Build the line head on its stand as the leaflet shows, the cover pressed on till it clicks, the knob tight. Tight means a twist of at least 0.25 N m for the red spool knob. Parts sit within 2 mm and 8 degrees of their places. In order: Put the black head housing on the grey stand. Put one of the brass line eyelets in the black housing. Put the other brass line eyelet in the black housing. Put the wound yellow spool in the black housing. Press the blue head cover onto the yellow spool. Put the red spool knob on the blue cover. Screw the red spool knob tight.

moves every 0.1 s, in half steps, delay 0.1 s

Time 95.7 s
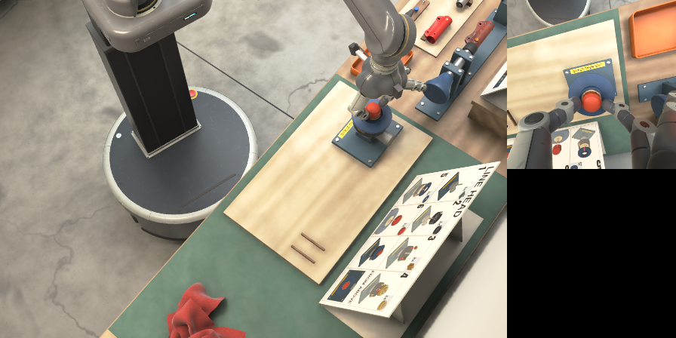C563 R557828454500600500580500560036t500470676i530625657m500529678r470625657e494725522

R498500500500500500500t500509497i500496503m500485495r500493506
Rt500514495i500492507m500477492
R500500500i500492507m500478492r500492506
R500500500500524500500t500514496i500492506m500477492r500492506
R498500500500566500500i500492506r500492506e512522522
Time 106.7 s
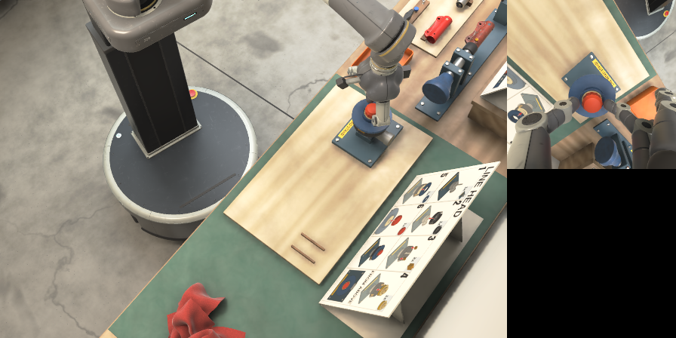C563 R557829454500600501476500597042t500466676i530614666m500532678r470617664e506786534

R500500500500396500500i500507494r500505496
R500498500500394498500e500458512
R498498500498394498500i500502498
R498498500498394500500
R500498500500394500500r500501499
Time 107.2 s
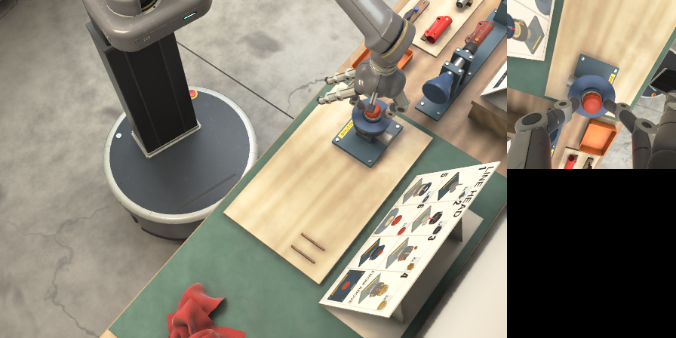C563 R557829454500600500404500528043t500466676i530624658m500532678r470624658e507774538

R500498500500396500500e496456503
R498500500498396500500
R500500502500394500500r500502498
R500496500500394500500e493452497
R498498498500396498500
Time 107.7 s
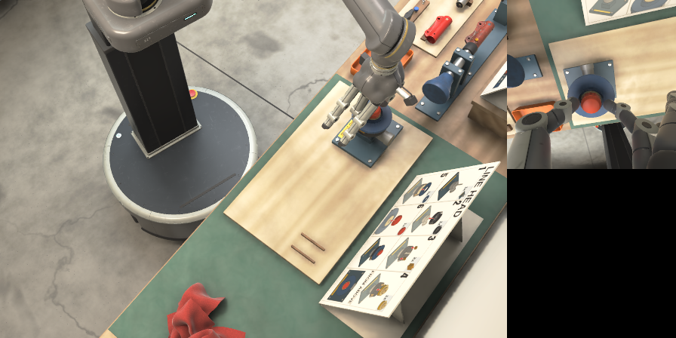C563 R557829454500600501427500432043t500466676i530624657m500532678r470623658e506759538

R500500500500396498500e491456495
R500498500500394500500
R498500500498394500500
R498498500498396500500e488456490
R498498500500396500500
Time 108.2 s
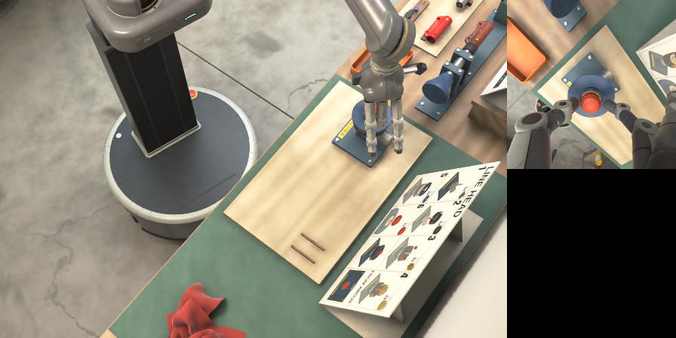C563 R557829454500600500522500402043t500466676i530624657m500532678r470623659e503746535

R502498500500394500500e488458480
R500500498500394500500
R498500500500396500500e486462478
R500498500500396500500
R500498500500394500500t500504500m500496500r500502498e483464474
